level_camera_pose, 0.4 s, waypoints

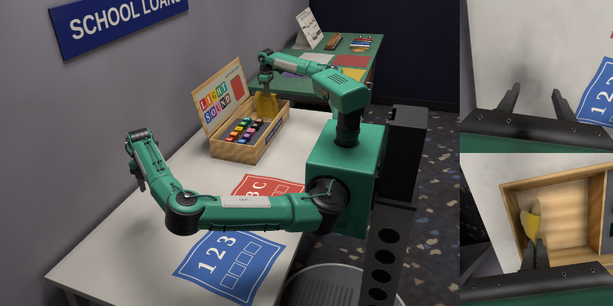R 146 812 1944, 0 100 0, -41 0 -91, 3. L -342 807 1109, 0 100 0, 90 0 -43, 60. Base. Camera 961, -4 52 86, 100 7 0
R536703736500600500459500409003 L415702527500600500590500457060 B500500500

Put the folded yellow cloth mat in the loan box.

R528719716500600500459500409001
